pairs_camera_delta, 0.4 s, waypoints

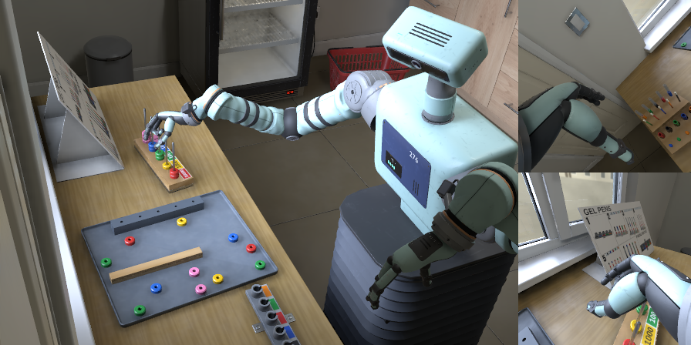R -283 -84 1637, -55 83 4, -69 -48 54, 20, tips 13 17 105, 12 63 105, 5 37 62. L 216 179 945, -6 79 62, 92 -20 34, 81, tips 13 10 103, 18 -89 104, 3 -90 105. Base. Camera 1137, 6 -78 -62

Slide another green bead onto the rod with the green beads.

R: position x=-28 y=+123 z=-75 rotation rx=-0.2 ry=+0.2 rz=-0.2 grip=+1 thumb thumb_x=+0 thumb_y=+0 thumb_z=+0 index index_x=+0 index_y=+0 index_z=+0 middle middle_x=+0 middle_y=+0 middle_z=+0 | L: position x=+0 y=+0 z=+0 | base forward=+0 left=+0 turn_left=+0.0
